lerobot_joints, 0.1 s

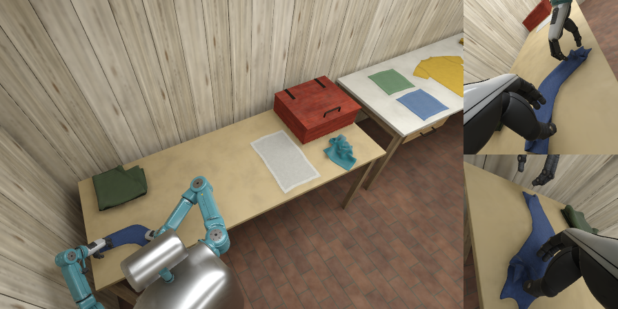R joints 95 35 -105 134 36 -81 93, 422 -77 844, 0 0 -100, 97 24 0, 51, tips 15 14 124, 21 80 125, 4 80 125. L joints 56 16 -18 88 65 -99 -45, 551 122 898, 1 -8 -100, -18 98 -8, 40, tips 15 -19 124, 21 -74 126, 4 -74 125. Torso joints 232. Base. Camera -295 29 2299, 44 -44 -78, -74 -67 -4
{"right_j1.pos": 94.5, "right_j2.pos": 34.9, "right_j3.pos": -104.7, "right_j4.pos": 133.8, "right_j5.pos": 35.7, "right_j6.pos": -80.8, "right_j7.pos": 93.2, "right_grip.pos": 54, "right_thumb_x.pos": 15.2, "right_thumb_y.pos": 13.8, "right_thumb_z.pos": 124.4, "right_index_x.pos": 21.2, "right_index_y.pos": 80.0, "right_index_z.pos": 125.4, "right_middle_x.pos": 3.8, "right_middle_y.pos": 80.4, "right_middle_z.pos": 125.5, "left_j1.pos": 55.8, "left_j2.pos": 15.6, "left_j3.pos": -17.8, "left_j4.pos": 87.9, "left_j5.pos": 64.6, "left_j6.pos": -99.4, "left_j7.pos": -44.8, "left_grip.pos": 41, "left_thumb_x.pos": 15.2, "left_thumb_y.pos": -19.2, "left_thumb_z.pos": 124.3, "left_index_x.pos": 21.2, "left_index_y.pos": -74.1, "left_index_z.pos": 125.7, "left_middle_x.pos": 4.3, "left_middle_y.pos": -74.0, "left_middle_z.pos": 125.2, "t1.pos": 232.4, "forward.pos": 0.0, "left.pos": 0.0, "turn_left.pos": 0.0}

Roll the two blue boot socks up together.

{"right_j1.pos": 92.9, "right_j2.pos": 34.7, "right_j3.pos": -105.6, "right_j4.pos": 132.9, "right_j5.pos": 33.4, "right_j6.pos": -80.2, "right_j7.pos": 93.5, "right_grip.pos": 54, "right_thumb_x.pos": 15.3, "right_thumb_y.pos": 13.5, "right_thumb_z.pos": 124.4, "right_index_x.pos": 21.2, "right_index_y.pos": 80.3, "right_index_z.pos": 125.4, "right_middle_x.pos": 3.8, "right_middle_y.pos": 80.5, "right_middle_z.pos": 125.4, "left_j1.pos": 55.8, "left_j2.pos": 15.6, "left_j3.pos": -17.8, "left_j4.pos": 87.9, "left_j5.pos": 64.6, "left_j6.pos": -99.4, "left_j7.pos": -44.8, "left_grip.pos": 42, "left_thumb_x.pos": 15.1, "left_thumb_y.pos": -19.4, "left_thumb_z.pos": 124.3, "left_index_x.pos": 20.9, "left_index_y.pos": -74.7, "left_index_z.pos": 125.3, "left_middle_x.pos": 4.3, "left_middle_y.pos": -74.6, "left_middle_z.pos": 125.2, "t1.pos": 232.4, "forward.pos": 0.0, "left.pos": -0.1, "turn_left.pos": 0.0}
